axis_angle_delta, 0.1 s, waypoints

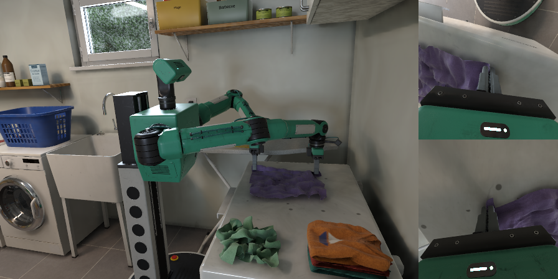R 698 166 24, 1 -5 -100, 0 -100 5, 2. L 408 203 20, -1 -40 -92, 0 92 -40, 2. Base. Camera 528 -1168 551, -24 94 -26, 97 23 -6

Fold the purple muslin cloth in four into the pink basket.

right position: 0.0 0.0 -0.2; rotation: -0.69 0.72 0.09 0.6; gripper: 0.1
left position: 0.1 -0.1 -0.1; rotation: -0.98 0.15 0.14 0.5; gripper: 0.0
base: 0.0 0.0 -0.1
